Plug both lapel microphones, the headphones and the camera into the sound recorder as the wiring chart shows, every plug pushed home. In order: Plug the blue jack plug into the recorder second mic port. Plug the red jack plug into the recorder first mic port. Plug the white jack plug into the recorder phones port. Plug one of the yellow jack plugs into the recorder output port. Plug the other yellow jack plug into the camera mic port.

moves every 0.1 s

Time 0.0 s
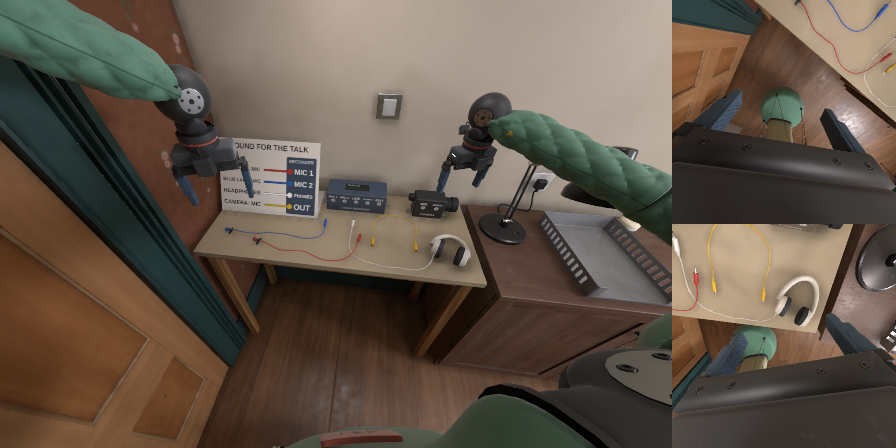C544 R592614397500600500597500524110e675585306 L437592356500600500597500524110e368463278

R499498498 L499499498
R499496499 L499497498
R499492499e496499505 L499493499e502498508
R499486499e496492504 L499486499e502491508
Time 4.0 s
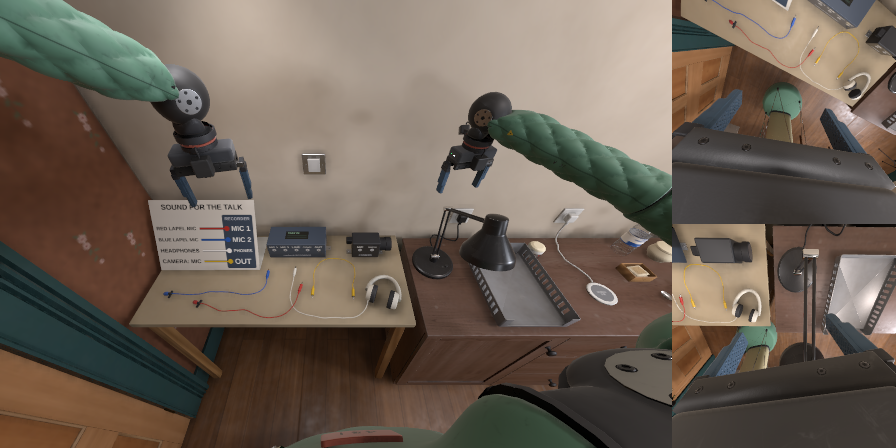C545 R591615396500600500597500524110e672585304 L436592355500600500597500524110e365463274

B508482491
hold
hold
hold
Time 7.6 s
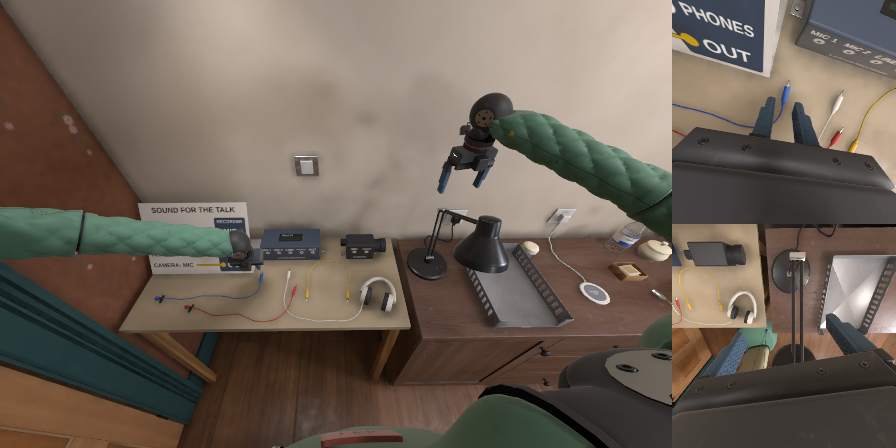C545 R592614397500600500597500524110e676584304 L422702387498596528600500507025e345571307

hold
hold
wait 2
L499498499
L499497498
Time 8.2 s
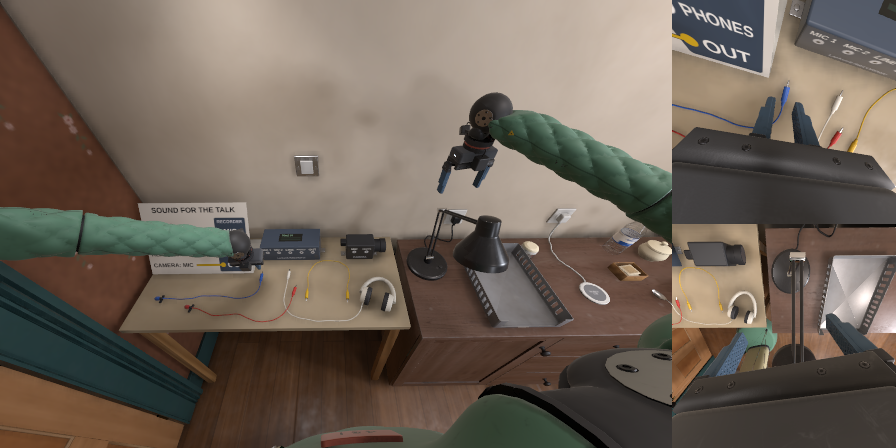C544 R592614397500600500597500524110e676584305 L422702387498596528600500507025e345571307

hold
hold
hold
L501507501e505517502
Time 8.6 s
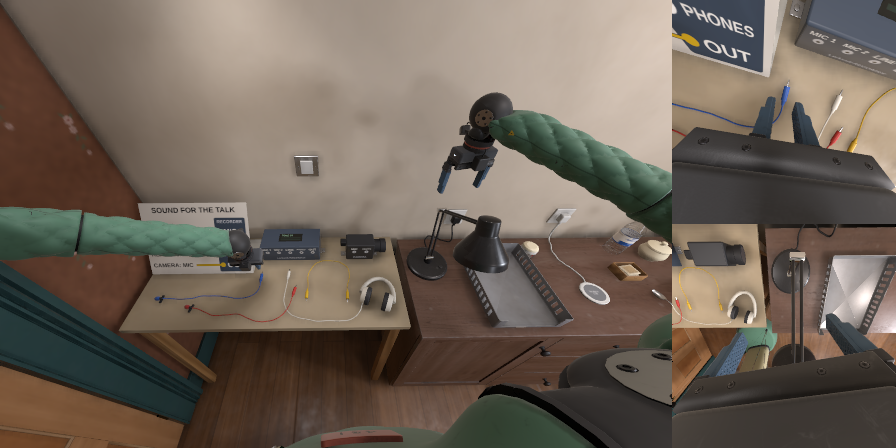C544 R592614397500600500597500524110e676584304 L422702387498596528600500507025e345571307

L502516503499501500500e506528501
L502527503498502500500e512530506
L502532503498502500500
L503532502498501500500
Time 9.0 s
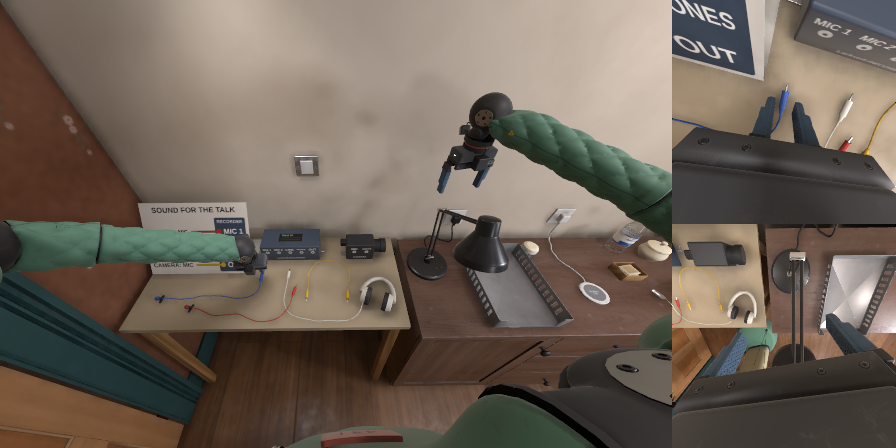C544 R592614397500600500597500524110e676584305 L423712389499597526600500505025e348581308

L501528500
L500521499
L499515498500501500500
L500507499
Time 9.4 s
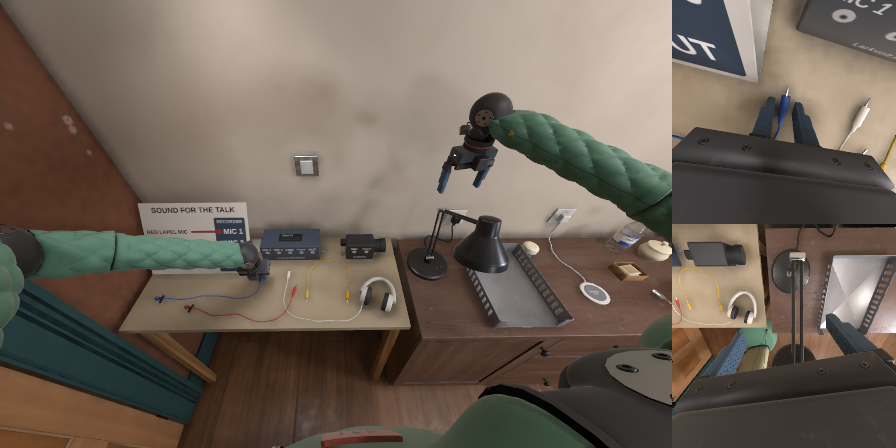C545 R592614396500600500597500524110e676584304 L423723389499597524600500504025e351588309

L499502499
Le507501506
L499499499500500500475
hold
